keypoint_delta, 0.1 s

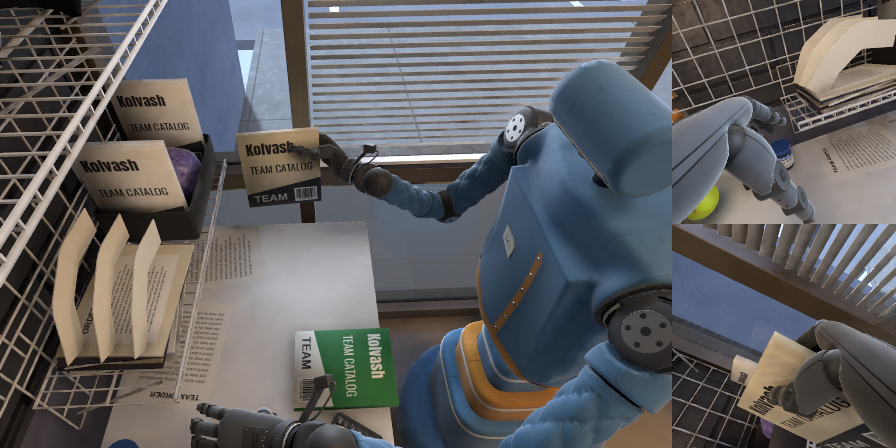R -103 624 826, -97 -22 -11, -14 10 99, 16, tips 16 29 123, 25 61 125, 6 62 124, -14 62 120. L -169 745 239, -33 85 41, 94 33 7, 96, tips 17 13 122, 29 -106 123, 6 -107 125, -18 -107 121. Camera 1758, 0 74 67, 100 0 0

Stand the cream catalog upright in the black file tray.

R488460500498500517502498488t506537483i498477490m500489495r500495499 L500500500
